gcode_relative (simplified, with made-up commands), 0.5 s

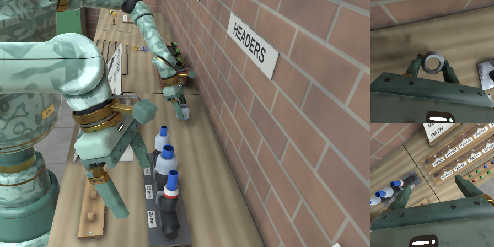R 518 -327 305, 43 -1 -90, 0 -100 1, 110. L 495 342 66, 46 -4 -89, -9 -100 0, 50. Base. Camera 630 -683 672, -10 84 -54, 97 19 12

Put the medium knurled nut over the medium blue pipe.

T2 G91 G1 X-0.1 Y-100.9 Z66.6 A-0.1 B0.0 C-8.9 S40.3
